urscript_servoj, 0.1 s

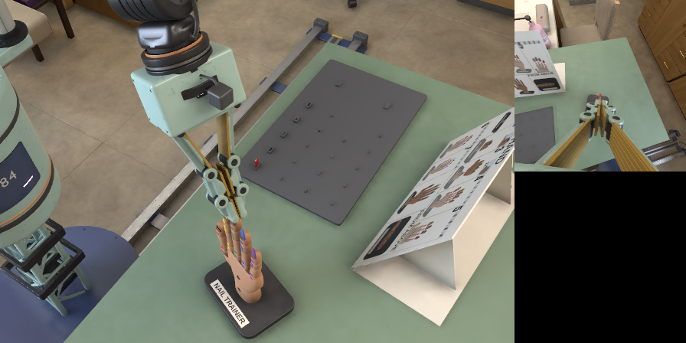R joints -15 25 135 -79 13 113, 651 88 295, 35 -14 -93, -37 -93 0, 1. Torso joints 235. Base. Camera 972 -275 968, -37 51 -78, 84 55 -5
servoj([-0.2618, 0.4332, 2.3497, -1.3781, 0.2292, 1.9739])
rq_move(254)
set_torso([0.235])
set_base([0.000, 0.000, 0.0000])

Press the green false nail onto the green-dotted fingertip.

servoj([-0.2549, 0.4353, 2.3569, -1.4564, 0.2145, 2.0503])
rq_move(255)
set_base([0.000, 0.000, -0.0001])
